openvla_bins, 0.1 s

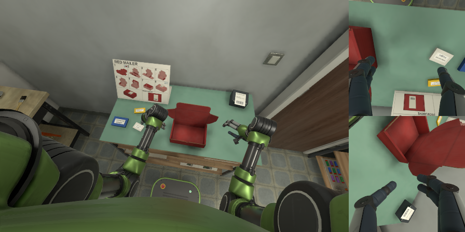R 310 74 805, -41 -11 91, -51 -79 -33, 43, tips 0 -31 146, 12 29 147, -12 30 147. L -140 58 913, 4 37 93, -99 -14 10, 126, tips 0 75 145, 12 -74 146, -12 -74 146. Base. Camera 935, 0 -49 -87

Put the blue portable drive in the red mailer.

126 121 127 132 125 143 87 128 128 128 128 128 128 128 128 128 109 125 132 128 128 128 255 128 128 128 128 128 128 128 128 128 128 128 128
